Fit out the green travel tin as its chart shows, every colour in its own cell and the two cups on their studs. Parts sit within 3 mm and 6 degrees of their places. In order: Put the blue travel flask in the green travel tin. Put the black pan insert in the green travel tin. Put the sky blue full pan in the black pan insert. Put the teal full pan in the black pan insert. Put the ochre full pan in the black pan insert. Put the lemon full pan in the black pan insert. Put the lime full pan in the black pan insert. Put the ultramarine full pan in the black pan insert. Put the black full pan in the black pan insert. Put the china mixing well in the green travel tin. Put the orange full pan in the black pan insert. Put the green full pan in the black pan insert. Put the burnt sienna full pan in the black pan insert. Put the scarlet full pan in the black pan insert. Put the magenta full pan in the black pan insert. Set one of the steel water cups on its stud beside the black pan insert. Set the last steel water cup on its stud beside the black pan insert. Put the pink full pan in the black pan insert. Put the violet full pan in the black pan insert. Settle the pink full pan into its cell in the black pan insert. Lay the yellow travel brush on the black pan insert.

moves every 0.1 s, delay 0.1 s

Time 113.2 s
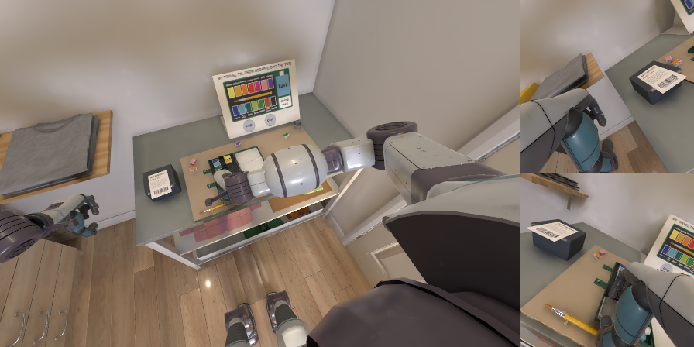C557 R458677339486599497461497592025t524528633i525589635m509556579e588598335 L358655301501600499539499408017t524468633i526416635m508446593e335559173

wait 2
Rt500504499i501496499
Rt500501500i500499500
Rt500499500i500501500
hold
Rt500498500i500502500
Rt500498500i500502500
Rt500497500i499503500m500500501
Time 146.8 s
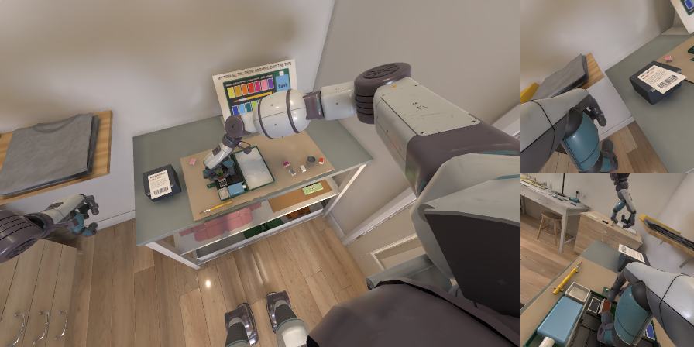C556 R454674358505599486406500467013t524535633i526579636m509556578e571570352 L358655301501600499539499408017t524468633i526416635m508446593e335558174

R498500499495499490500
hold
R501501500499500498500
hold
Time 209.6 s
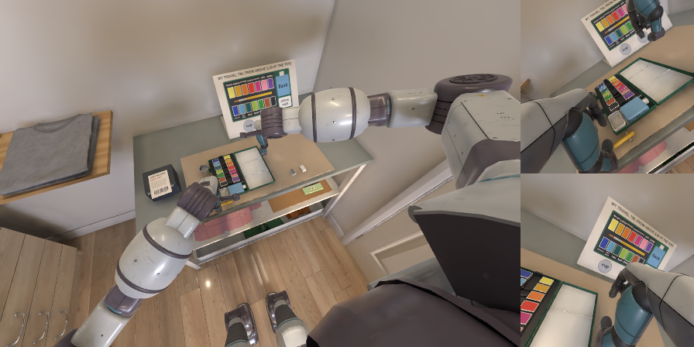C556 R499655387500600500487500599026t524526633i525590635m509555592e611567338 L454672327504600499536498407016t524468633i526416635m508446593e393645213

L497515492500490503500
L499511497
L500505499499499502500
L500501500
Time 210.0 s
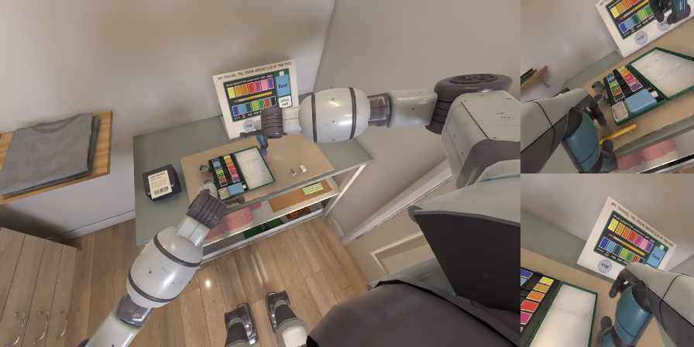C556 R499655387500600500487500599026t524526633i525590635m509555592e611567338 L452676324501600500548500412016t524468633i526416635m508446593e400648208

hold
L500500500500500500500
hold
L500499501500501500500i500499500
L501493503500504500500e493497507
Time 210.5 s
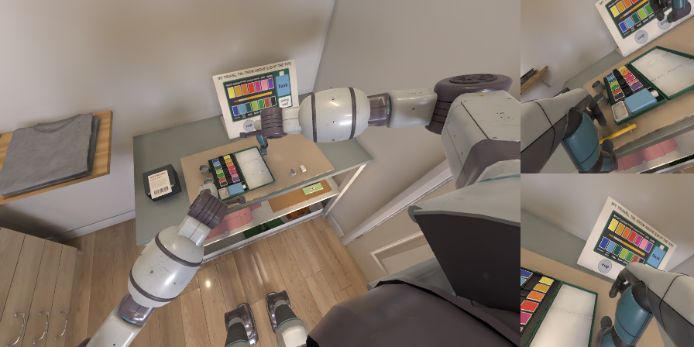C556 R499655387500600500487500599026t524526633i525590635m509555592e611567338 L452676324500600500549500413016t524468633i526416635m508446593e400648209

L503486508499509499500e487494514
L506484516498519498500e480489523
L509487524496528498500e473483530
L510491528496534497500
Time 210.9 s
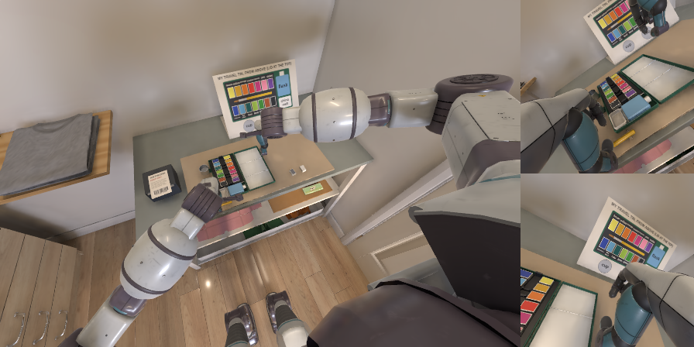C556 R499654387500600501487499599026t524526633i525590635m509555592e611567338 L454671329501600498530498405017t524468633i526415636m508446593e395646214

L511493530496536496500
L512498529496537494500
L512499530496537493500
L511499531497537493500
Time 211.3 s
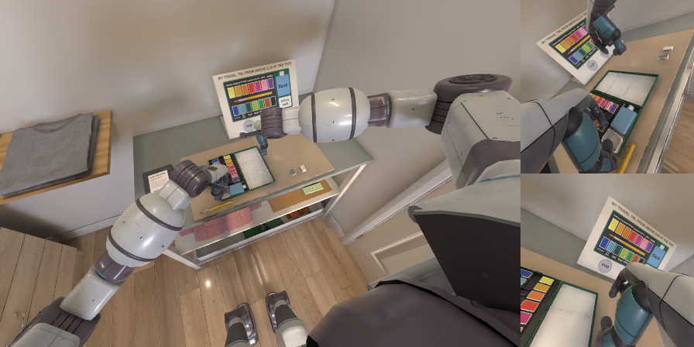C556 R499655387500600500487500599026t524526633i525590635m509555592e611567338 L460669340502600491479491403017t524468633i526415636m508446593e384637229

L511500531497537492500
L511502530497536492500
L511503530497535491500
L511505528498533491500
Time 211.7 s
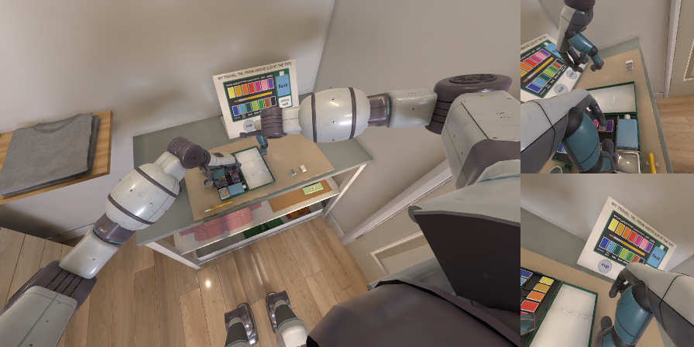C556 R499655387500600500487500599026t524526633i525590635m509555592e611567338 L464670352504599485432491427017t524468633i526415636m508446593e380627248

L510508525498529492500
L507511517499519494500
L504512509500510496500
L501508503500504499500
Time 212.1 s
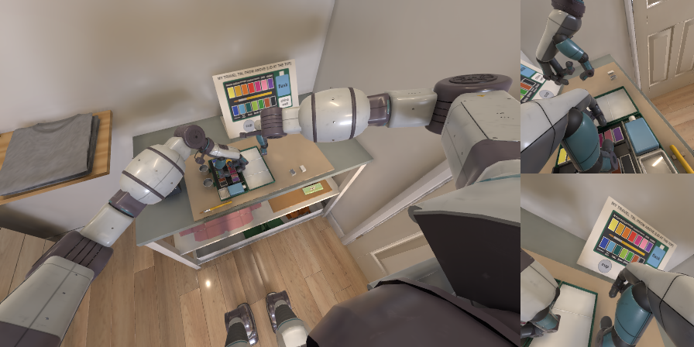C557 R499655387500600500487500599026t524526633i525590635m509555592e611567338 L468673361507598481411497454017t524468633i526415636m508446593e386623264

L500503501
L500500500500500500500
hold
hold
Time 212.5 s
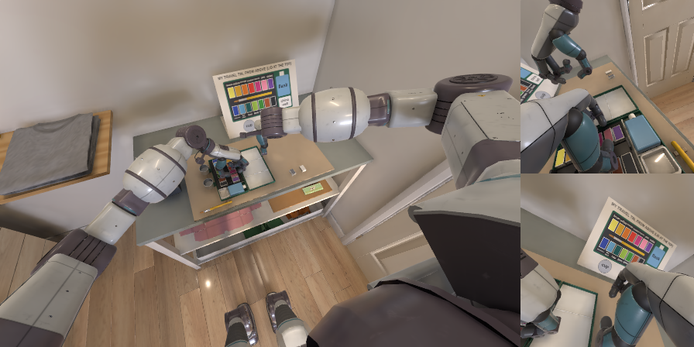C556 R499655387500600500487500599026t524526633i525590635m509555592e611567338 L468675362507598480409498458017t524468633i526415636m508446593e388623265

hold
L500503501500500499500
L501507500499500498500
L501509500
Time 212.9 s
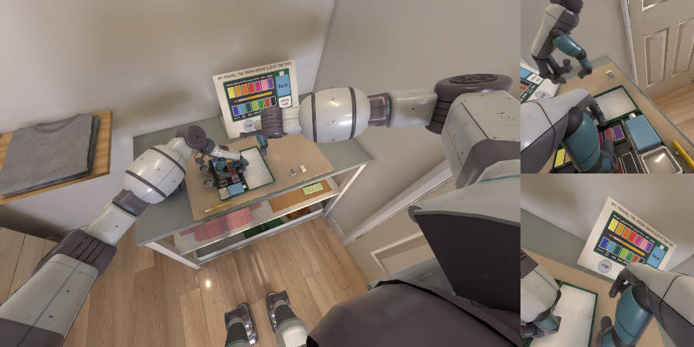C556 R499655387500600500487500599026t524526633i525590635m509555592e611567338 L468676362508598480409499458017t524468633i526415636m508446593e388623265

L500507500
hold
L500501500
hold
hold
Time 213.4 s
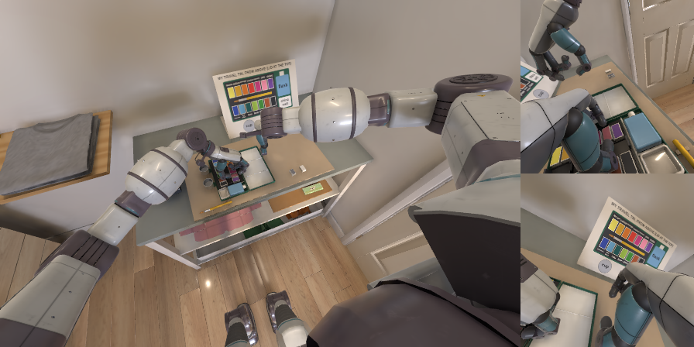C556 R499655387500600500487500599026t524526633i525590635m509555592e611567338 L468678362509597479409500458017t524468633i526416635m508446593e389624265

Lt500496500i500504500
Lt500495500i500505500
hold
Lt500502500i501505500
Lt500502499i500501499
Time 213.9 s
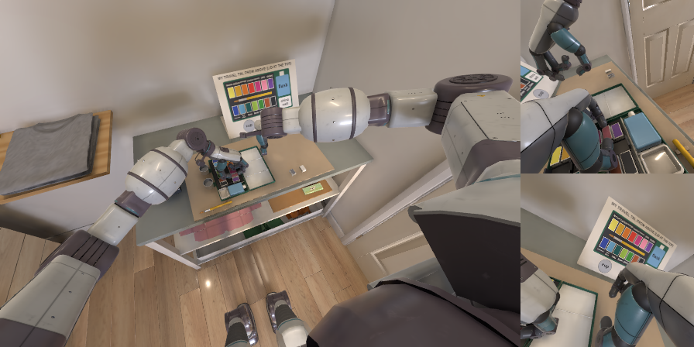C556 R499655387500600500487500599026t524526633i525590635m509555592e611567338 L468678362509597479409499458012t524465634i526419636m509446593e389624265

L501501500t500499499i500503499m500500499
Lt500497499m500500496
Lt500496499i500502499
L500497500t500497499m500500496
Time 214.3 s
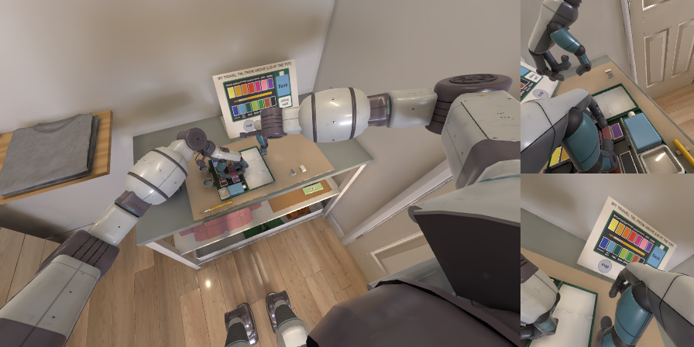C556 R499655387500600500487500599026t524526633i525590635m509555592e611567338 L468678362509597479409499458012t524466633i526421635m509446592e389624265

L500493500t500498499m500500496
L500488500504500503500m500500496
L501486499509500508500
L502489497514500513500m500500498
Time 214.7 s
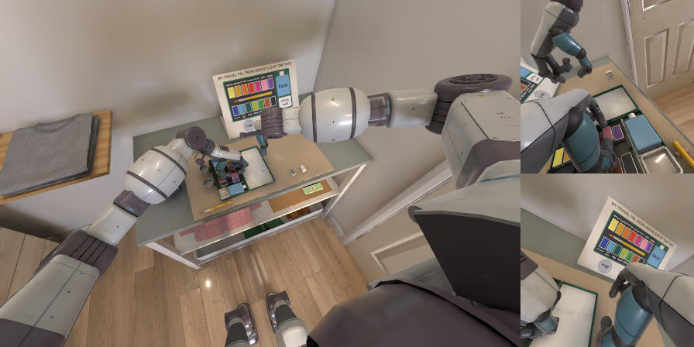C557 R499655387500600500487500599026t524526633i525590635m509555592e611567338 L468676362508598481409499458012t524465633i526420635m509446586e388624264

L502494497518500516500
L502499497516500515500t500498499i500503499m500499498
L501501498511501510500t500497499i500504499m500499497
L501501500507501505500m500500497
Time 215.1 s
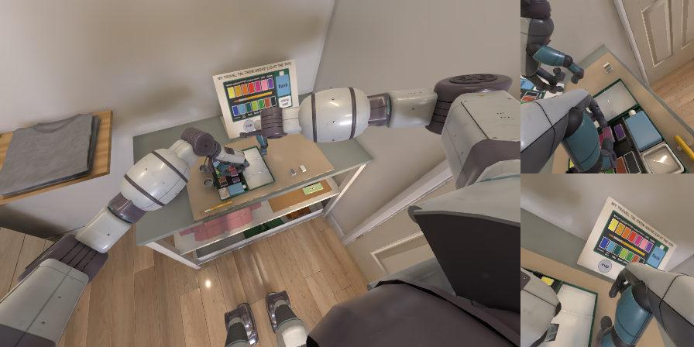C556 R499655387500600500487500599026t524526633i525590635m509555592e611567338 L468673362487599503411490456012t524465633i526420635m509445584e384623262

Lm500500497
L500501500501500501500t500499499i500502499m500500499
Lm500500501
Lm500500502
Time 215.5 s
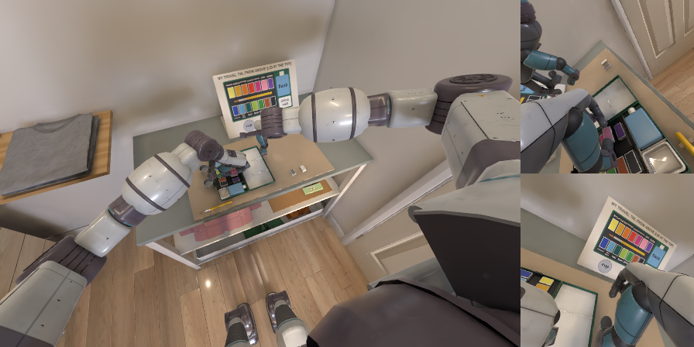C557 R499655387500600500487500599026t524526633i525590635m509555592e611567338 L468673362482598509411488456012t524465633i526421636m509445580e383623260

Lm500500502
hold
L500501500497499498500
L499503501491499496500
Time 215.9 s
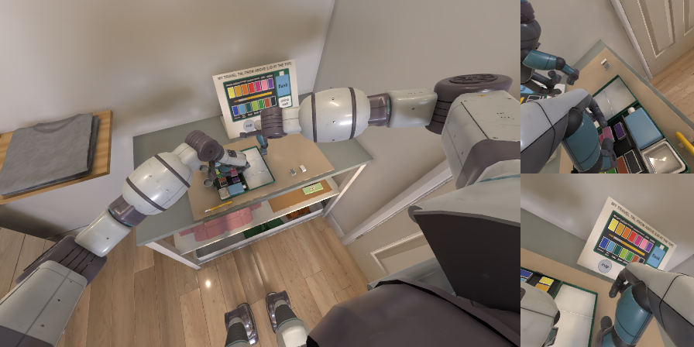C556 R499655387500600500487500599026t524526633i525590635m509555592e611567338 L468673362482598509411488456012t524465633i526420636m509445583e383623261

L499504502487498494500
L499505503486498493500i500503499m500500501
L499506502489498495500t500498499
L499505501494499497500t500499500
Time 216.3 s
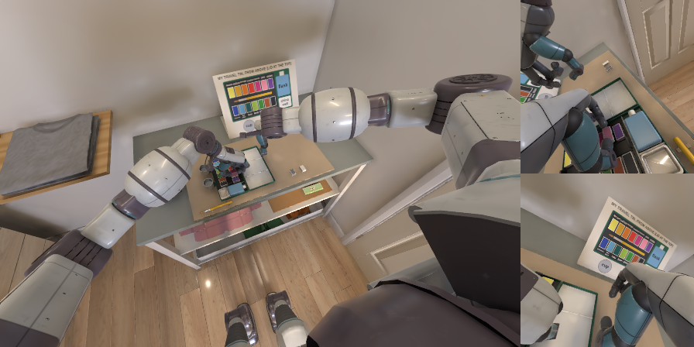C557 R499655387500600500487500599026t524526633i525590635m509555592e611567338 L468675362491599491411488456012t524465633i526420636m509445583e386622264

L501503499
L503502498500500500500
L502502499499500497500
L499503501496501491500t500497499i500503499
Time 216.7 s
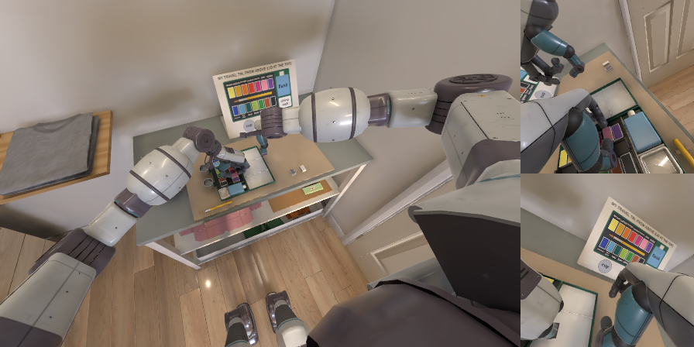C556 R499655387500600500487500599026t524526633i525590635m509555592e611567338 L469676362492599488411488456012t524465634i526421636m509445584e387623265

L496504502493501488500
L496504502493501488500
L497503501496500492500t501496498i501504498m500500499
L499502501t501495498i501505498m500500498
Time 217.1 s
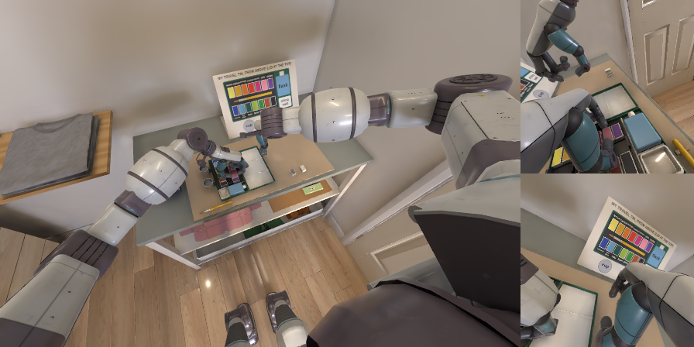C557 R499655387500600500487500599026t524526633i525590635m509555592e611567338 L468678362508598480409499458012t524465634i526421636m509445584e389624265

L500500500500500499500t501496499i501504499m500500497
Lt500497499i500503499m500500499
Lm500500501
Lt500499499i500502499m500500501
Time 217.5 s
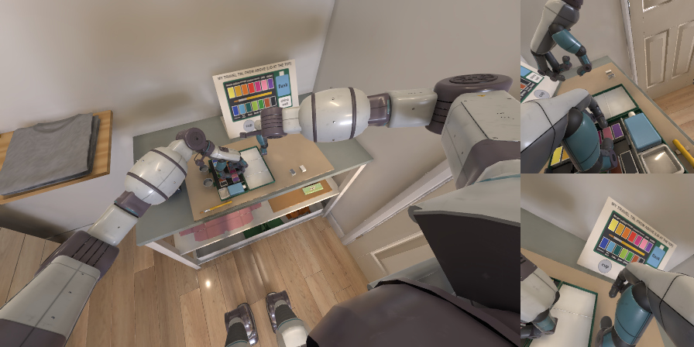C556 R499655387500600500487500599026t524526633i525590635m509555592e611567338 L468678362510597480409500458012t524465633i526421636m509445581e389625264

Lt501500500i501500500
Lt500501500i500499500
hold
Lt500502500i500498500
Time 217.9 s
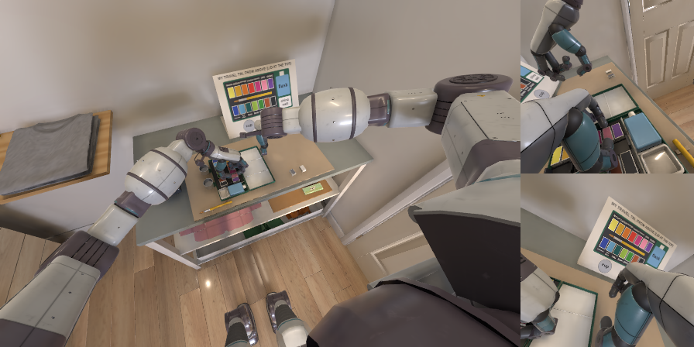C556 R499655387500600500487500599026t524526633i525590635m509555592e611567338 L468678362510597480409500458013t525466633i526420636m509445582e389625264

Lt500502500i500496500m500501505
Lt500501500m500500507
Lm500500507
L500497500i499499499m500500506
L500493500
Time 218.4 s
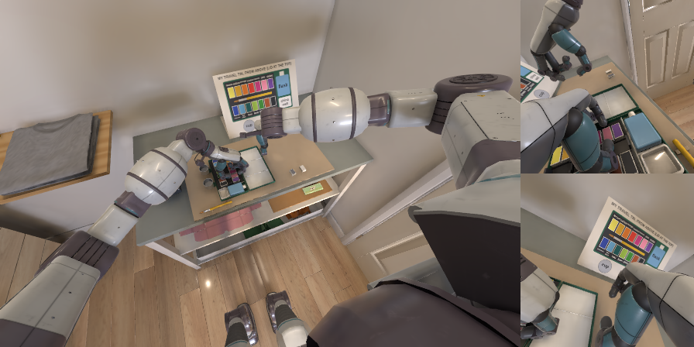C556 R499655387500600500487500599026t524526633i525590635m509555592e611567338 L468678362510597480409500457016t525468633i526417636m509445589e389625264

L499488497499496501500
L496484492499490501500m500500501
L493485486499482502500
L491488480499476503500
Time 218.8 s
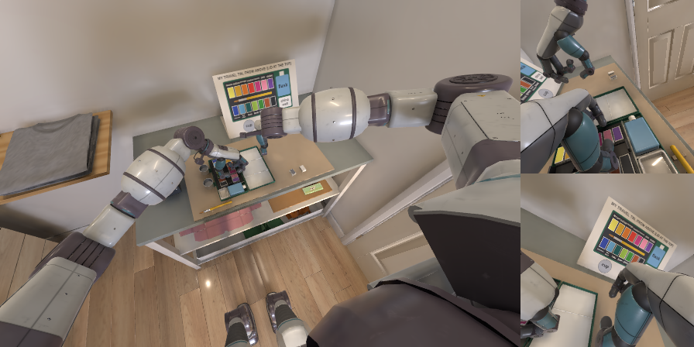C557 R499655387500600500487500599026t524526633i525590635m509555592e611567338 L468674361510597479411499454016t524468633i525416635m509446592e386624262

L489492475499470504500
L488496472500467505500
L488498470500465506500
L489499470500464506500
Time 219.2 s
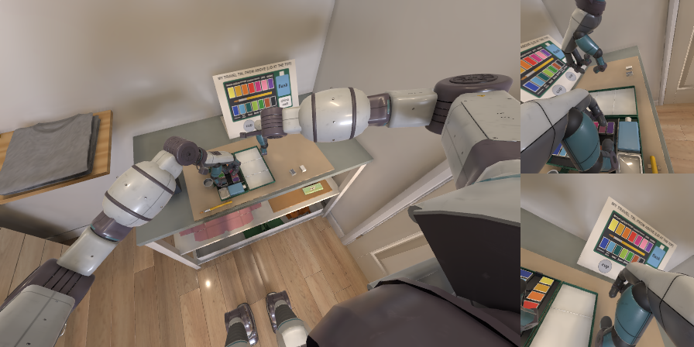C556 R499655387500600500487500599026t524526633i525590635m509555592e611567338 L464670352512598482434494425016t524467633i525416635m509446592e378627246

L489500470501464506500
L489501470502464507500
L489502470502464508500
L489503470503464509500
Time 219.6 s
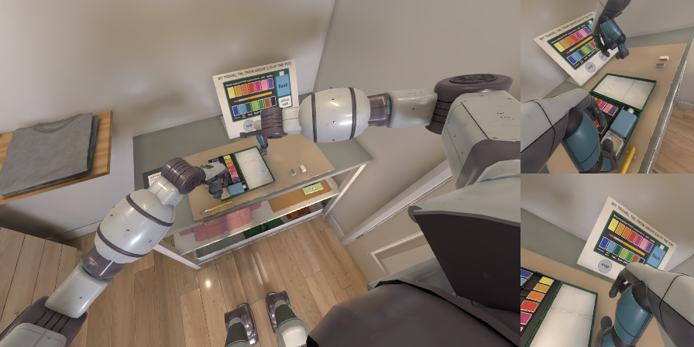C556 R499655387500600500487500599026t524526633i525590635m509555592e611567338 L458669339512599490488492401016t524467633i525416635m509446592e380634228

L490507472503466509500
L491510474503469509500
L494513480502477507500
L496516488500486505500
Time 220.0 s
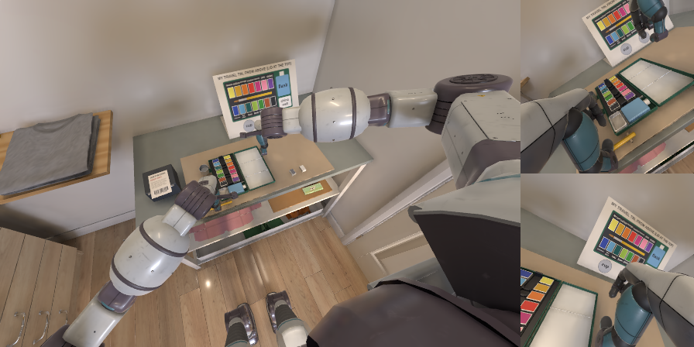C556 R499655387500600500487500599026t524526633i525590635m509555592e611567338 L453671328505600499537497407016t525467633i525416635m509446592e391643214

L498514495500494504500
hold
L500503500
L500501500499500500500
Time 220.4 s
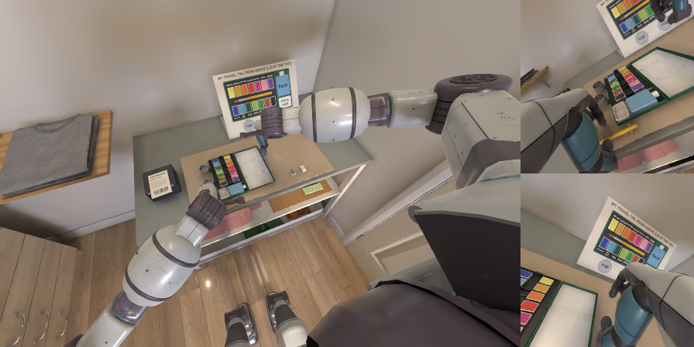C556 R499655387500600500487500599026t524526633i525590635m509555592e611567338 L452676324500600501549500413016t524467633i525416635m509446592e396646210

hold
hold
hold
L501503500t499496500i500503500
L501506500t500495500i501505500
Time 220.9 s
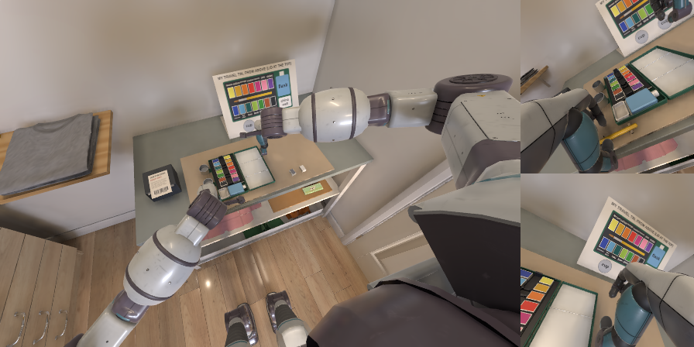C556 R499655387500600500487500599026t524526633i525590635m509555592e611567338 L452676324500600500549500413016t524467633i525416635m509446592e396646211

L500509500
L499509500i500505500
L500508500t500499500i500504501
L500506500t500499500
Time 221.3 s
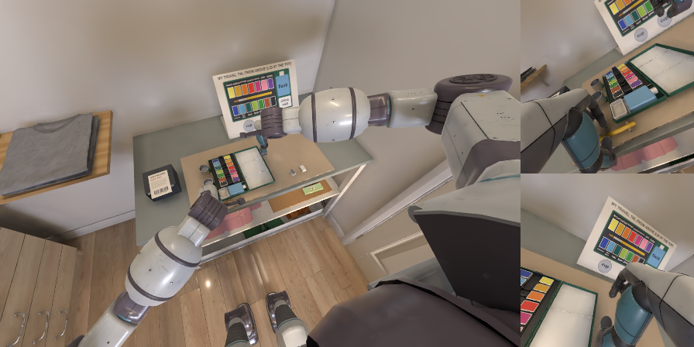C556 R499655387500600500487500599026t524526633i525590635m509555592e611567338 L452679324500600500549499413009t524463633i526421635m509446592e396646210

Lt500498500i500502500
Lt500497500
Lt500500499i501502499
Lt500498498i501504498m500500497
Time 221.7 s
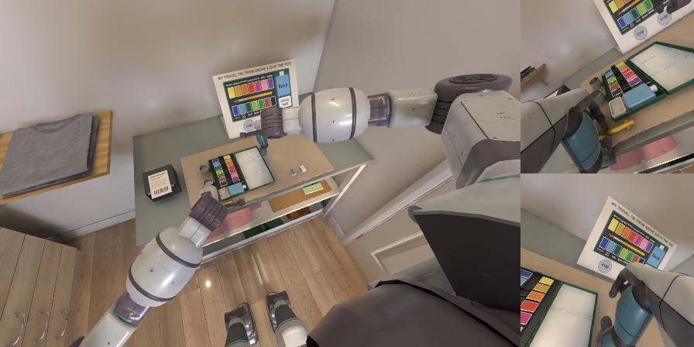C556 R499655387500600500487500599026t524526633i525590635m509555592e611567338 L452681324500600500549500413005t524460634i526424636m509446592e396647209

Lt500498500i500502500m500500501
Lt500496501i500504501m500500501
Lt500496501i500504501
Lt500496500i501505500
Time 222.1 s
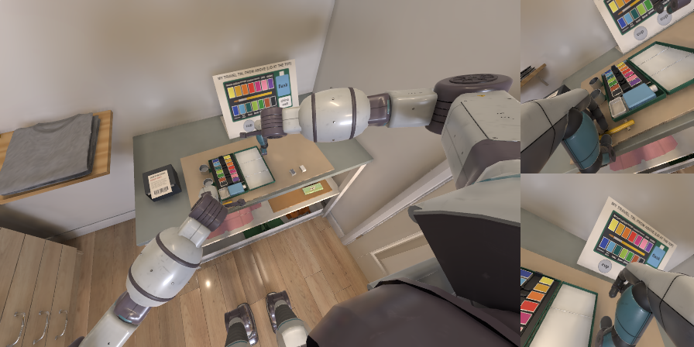C556 R499655387500600500487500599026t524526633i525590635m509555592e611567338 L452681324500600500549500413001t524458633i527428636m509446593e396647209

Lt500496500i501505500
Lt500496500i501505500
Lt500500499i500501499
Lt500498498i500503497m500500498
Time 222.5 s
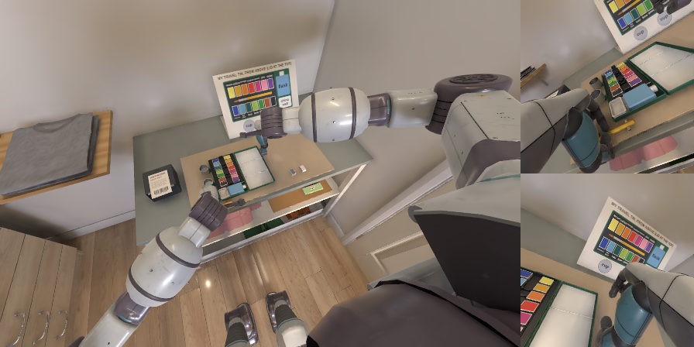C556 R499655387500600500487500599026t524526633i525590635m509555592e611567338 L452681324500600500549500413000t524455634i528432637m509446593e396647209

L500500500i500504497m500501496
L500495500
L500489500t501496499i501505498m500500496e496498505
L501480504500504500500m500500496
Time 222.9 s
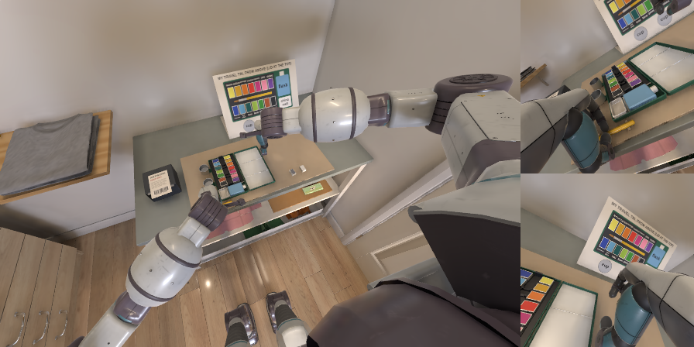C557 R499655387500600500487500599026t524526633i525590635m509555592e611567338 L452680324500600500549499413000t524455633i527432636m509446590e396647209

L502474510500510500500m500500496
L502474519500519500500t500496498m500500496
L503480527499527500500
L503487532499532499500m500500496e466475531
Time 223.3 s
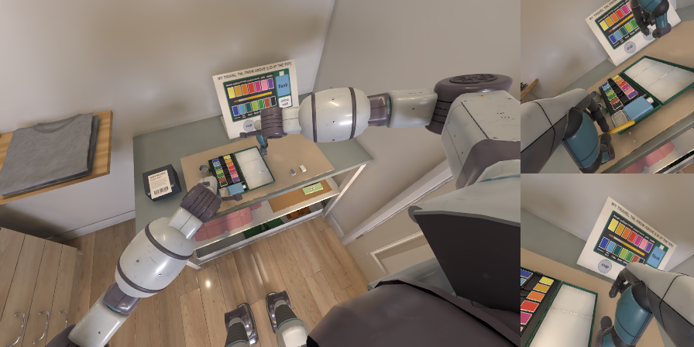C556 R499655387500600501487500599026t524526633i525590635m509555592e611567338 L453670329500600500531500405000t524455633i527432636m509446584e391644216

L504492534500535499500
L504496535500536498500i501505497m500500496
L504498535500536498500
L504499535500536498500m500499498
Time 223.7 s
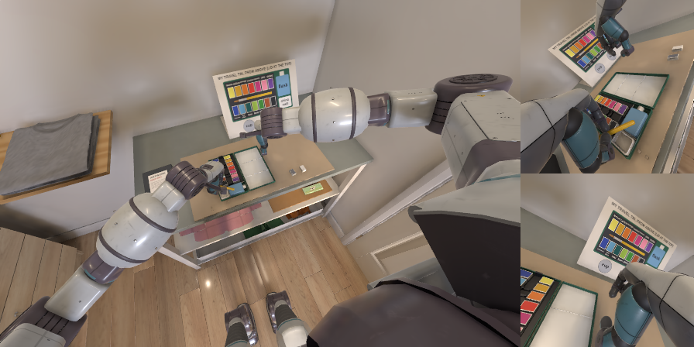C556 R499655387500600500487500599026t524526633i525590635m509555592e611567338 L455667342499600499488499401000t524455633i527432636m509446581e379633229

L504500535500536498500
L504502536500536498500
L504504535500535498500
L503508532500532498500
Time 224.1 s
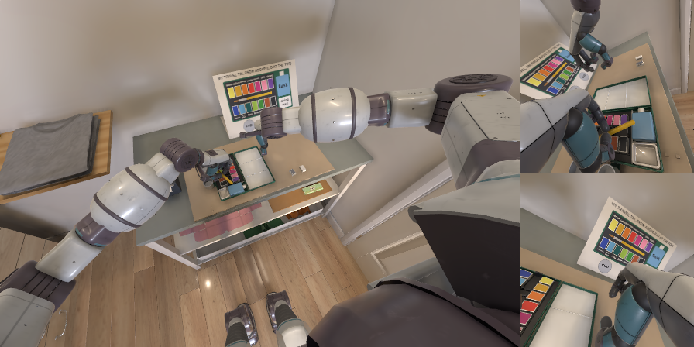C556 R499655387500600501487500599026t524526633i525590635m509555592e611567338 L457667356498600499440498420000t524455633i527432636m509445579e372621246

L503511528500527498500
L503513519500518498500
L501513509500509499500
L500509502500504499500
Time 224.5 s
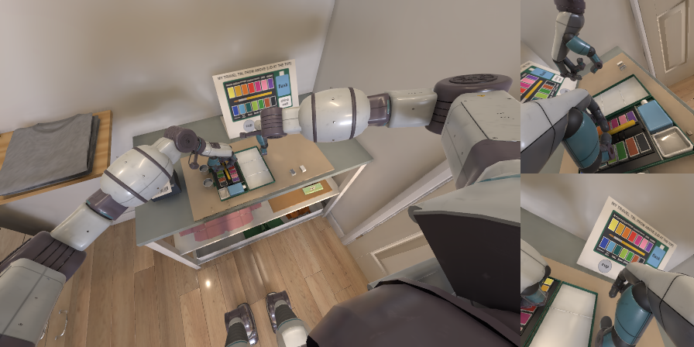C557 R499655387500600500487500599026t524526633i525590635m509555592e611567338 L458672367500600499413500450000t524455633i527432636m509445579e375616261

L500503501
hold
hold
hold
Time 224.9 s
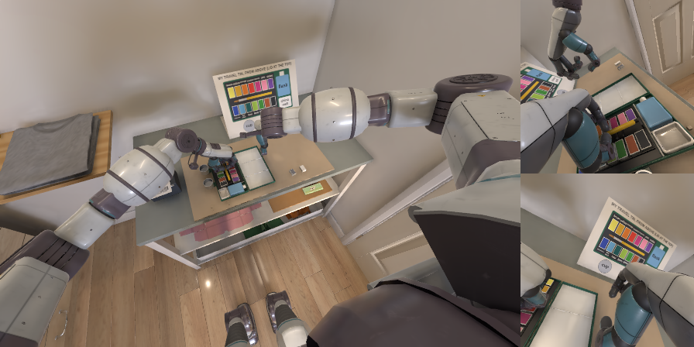C556 R499655387500600501487500599026t524526633i525590635m509555592e611567338 L458674368501600499412501452000t524455633i527432636m509445579e377616262

L499502501500499500500
L499504501
L499505500499499500500
L500506500
